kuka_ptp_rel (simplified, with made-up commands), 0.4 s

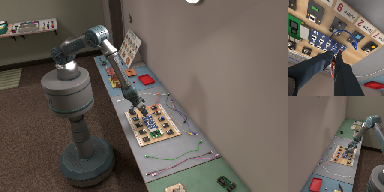R joints 76 56 96 53 30 -114, 271 -565 86, 42 -3 -91, 15 99 3, 9. Torso joints 308. Base. Camera -499 -1428 1063, 54 60 -58, 73 -68 -3

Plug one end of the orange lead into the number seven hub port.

PTP_REL {A1 0.77, A2 2.10, A3 -0.73, A4 4.17, A5 0.04, A6 -5.13}
GRIP(7.1)
